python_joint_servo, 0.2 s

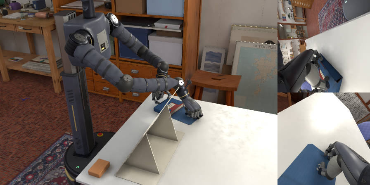R joints 58 13 -73 56 27 -66 72, 684 -114 746, -4 2 -100, 93 -35 -5, 11, tips 17 28 106, 17 66 108, 6 43 74, -10 40 66, -21 39 60. L joints 35 28 -57 95 74 -54 -109, 491 -8 772, 58 -37 -72, 66 73 16, 38, tips 13 -10 114, 15 -84 116, 6 -43 74, -10 -40 66, -21 -40 60. Torso joints 672. Base. Camera 829 -1519 1666, -28 84 -47, 96 29 -4
right.servo_j([1.013, 0.226, -1.272, 0.971, 0.463, -1.145, 1.249])
right.gripper.move(0.011)
right.move_thumb(0.017, 0.028, 0.106)
right.move_index(0.017, 0.066, 0.108)
right.move_middle(0.006, 0.043, 0.074)
right.move_ring(-0.010, 0.040, 0.066)
right.move_little(-0.021, 0.039, 0.060)
left.servo_j([0.609, 0.490, -0.996, 1.655, 1.296, -0.948, -1.896])
left.gripper.move(0.038)
left.move_thumb(0.013, -0.010, 0.114)
left.move_index(0.015, -0.084, 0.116)
left.move_middle(0.006, -0.043, 0.074)
left.move_ring(-0.010, -0.040, 0.066)
left.move_little(-0.021, -0.040, 0.060)
torso.move(0.672)
base.move(0.000, 0.000, 0.000)

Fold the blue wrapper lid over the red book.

right.servo_j([1.010, 0.221, -1.273, 0.958, 0.463, -1.136, 1.247])
right.move_thumb(0.017, 0.028, 0.107)
right.move_index(0.017, 0.065, 0.108)
right.move_middle(0.006, 0.043, 0.075)
right.move_ring(-0.009, 0.040, 0.066)
left.servo_j([0.603, 0.483, -0.996, 1.628, 1.316, -0.945, -1.913])
left.gripper.move(0.035)
left.move_thumb(0.022, -0.014, 0.114)
left.move_index(0.014, -0.085, 0.116)
left.move_middle(0.006, -0.044, 0.074)
left.move_little(-0.021, -0.039, 0.060)
